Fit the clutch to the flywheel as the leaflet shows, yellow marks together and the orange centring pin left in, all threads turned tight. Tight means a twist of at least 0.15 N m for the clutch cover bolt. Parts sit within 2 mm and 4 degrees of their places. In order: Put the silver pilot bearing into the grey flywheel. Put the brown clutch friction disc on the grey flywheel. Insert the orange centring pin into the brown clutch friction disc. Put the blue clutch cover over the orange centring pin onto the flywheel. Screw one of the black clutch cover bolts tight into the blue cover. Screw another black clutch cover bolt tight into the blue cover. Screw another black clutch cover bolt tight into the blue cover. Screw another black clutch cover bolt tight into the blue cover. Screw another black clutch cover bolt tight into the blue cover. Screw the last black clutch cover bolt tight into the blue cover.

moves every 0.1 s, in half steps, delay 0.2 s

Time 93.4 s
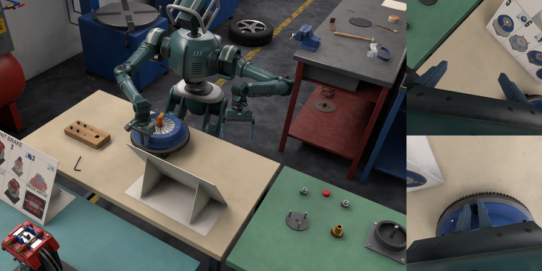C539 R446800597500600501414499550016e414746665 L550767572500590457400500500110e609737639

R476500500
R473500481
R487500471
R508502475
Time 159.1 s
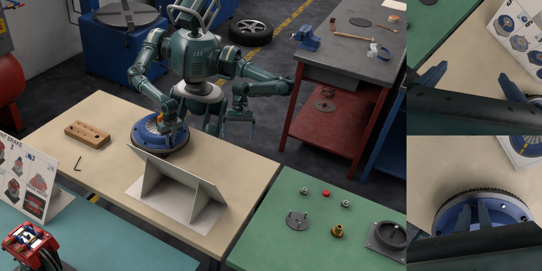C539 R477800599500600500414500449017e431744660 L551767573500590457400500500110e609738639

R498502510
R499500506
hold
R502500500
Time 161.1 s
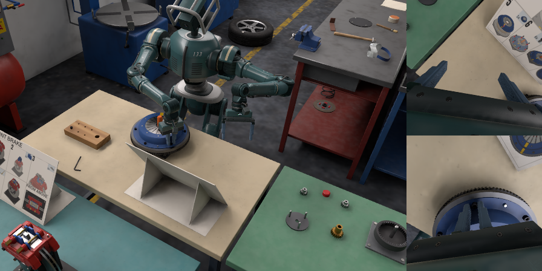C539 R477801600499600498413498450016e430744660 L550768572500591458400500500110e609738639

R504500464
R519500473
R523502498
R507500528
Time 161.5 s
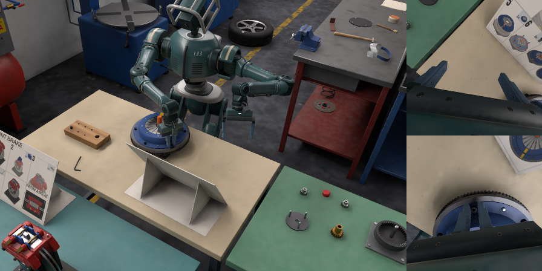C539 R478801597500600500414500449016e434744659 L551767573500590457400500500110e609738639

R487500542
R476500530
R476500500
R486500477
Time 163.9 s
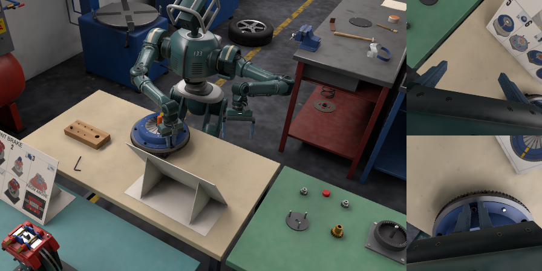C539 R478801597500600501414500449016e434744659 L551767573500590457400500500110e609738639

R487500542e443512510
R476500532
R475500502
R488500478
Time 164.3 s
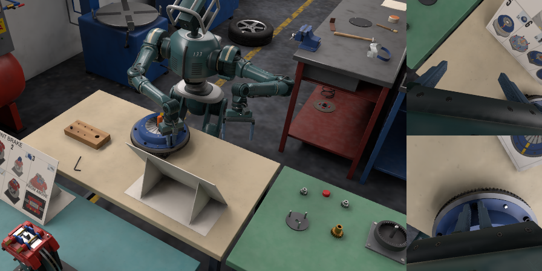C539 R477801600499600499413499450016e431744660 L550768572500591458400500500110e609737639

R504500464
R519502473
R523502496
R508502526
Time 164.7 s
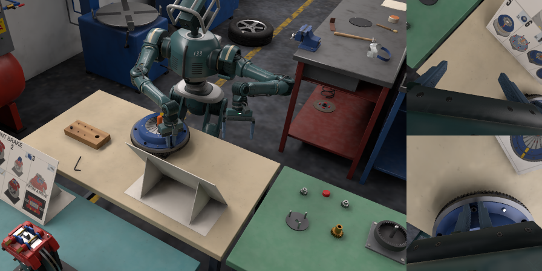C539 R478801597500600501414500449016e434745659 L551767573500590457400500500110e609737639

R487500542
R476500532
R475498504
R488500478
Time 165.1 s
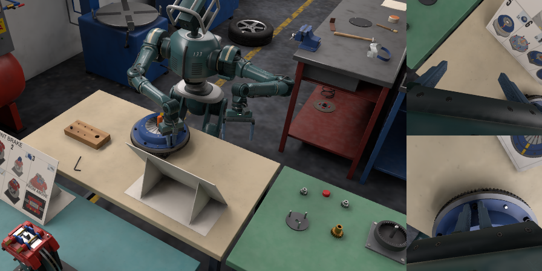C539 R477801600499600498413498450016e431745660 L550768572500591458400500500110e609737639

R502500464502498500500
R506498479498484500500
R504498501498466502500
R498496512498446502500
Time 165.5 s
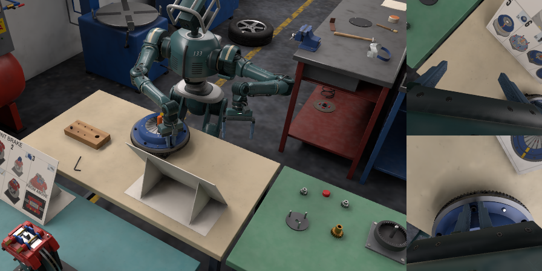C539 R478801597500600501415500447016e434745659 L551767573500590457400500500110e609737639

R499496508500436502500
R502496502500444500500
R504500499500462500500
R500500500500480500500
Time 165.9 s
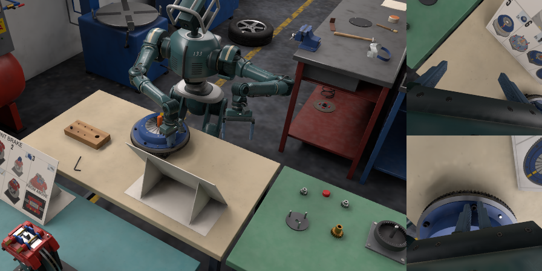C539 R478801598499600500441499419015e433744659 L550767573500590457400500500110e609737639

R500500500
hold
hold
R500500500500500500485
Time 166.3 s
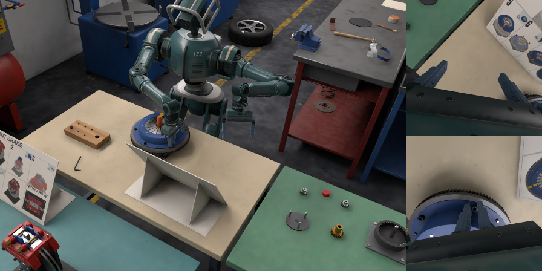C539 R478801598499600500452499412015e433744659 L551767573500590457400500500110e609737639

hold
hold
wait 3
R498500500500518500500
R498500500500534500500
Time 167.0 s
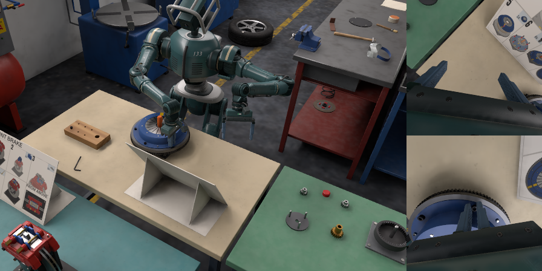C539 R478801598499600500452499412012e433744659 L551767573500590457400500500110e609737639

R498500500500540500500
R498500498500540500500
R500500498498540500500
R498500498498540500500
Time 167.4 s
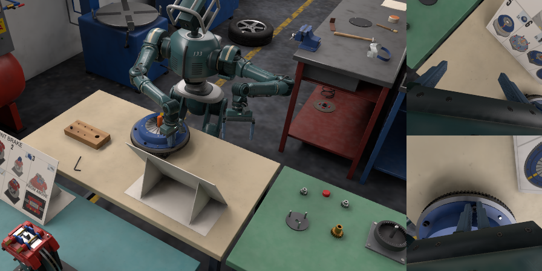C539 R478801598500600500436500423011e433744659 L551767573500590457400500500110e609737639

R498500498500540500500
R498500498500540500500
R498500498500542500500
R498500500500540500500
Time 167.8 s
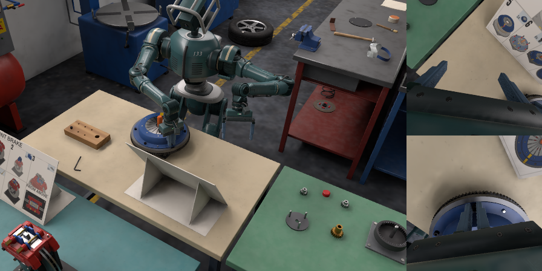C539 R478801598500600500417500445011e433744659 L551767573500590457400500500110e609737639

R498500500500530500500
R500500500500490500500
hold
hold
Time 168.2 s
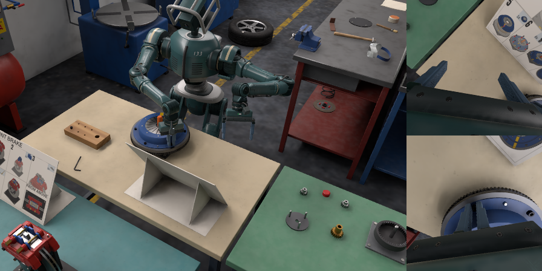C539 R477801598500600500405500468011e433744659 L551767573500590457400500500110e609737639

hold
hold
R500500500500498500515
hold
hold
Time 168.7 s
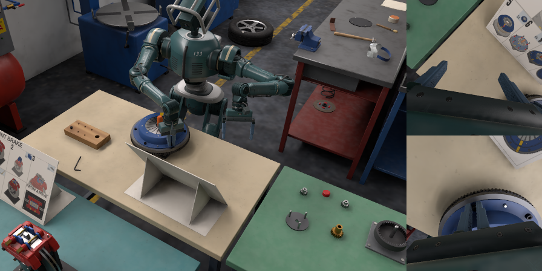C539 R478801598500600500408500460010e433744659 L551767573500590457400500500110e609737639

hold
hold
hold
R500488500
R500458500
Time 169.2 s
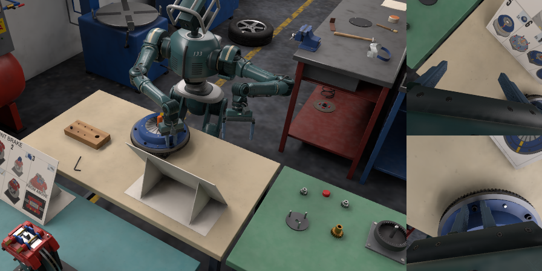C539 R477801598500600500409500459025e433744659 L551767573500590457400500500110e609737639

R487432504
R459430511500498500500
R429446520500494500500
R406472524500492500500
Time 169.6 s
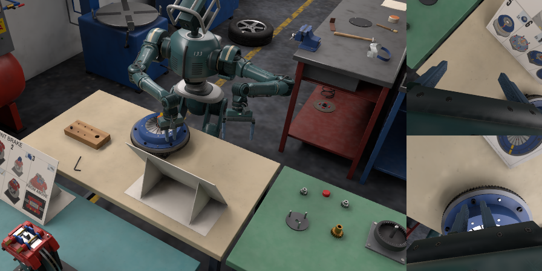C539 R476791598500600499409500459025e432740659 L551767573500590457400500500110e609737639

R398492529502492500500
R393500530502492500500
R393500530500492500500
R393500530500492500500
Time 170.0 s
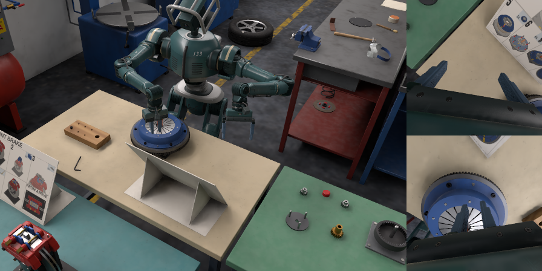C539 R456786604500600500411500454025e415737664 L551767573500590457400500500110e609737639

R395500530502492500500
R395500530502492500500
R393500530500492500500
R393500530500490500500
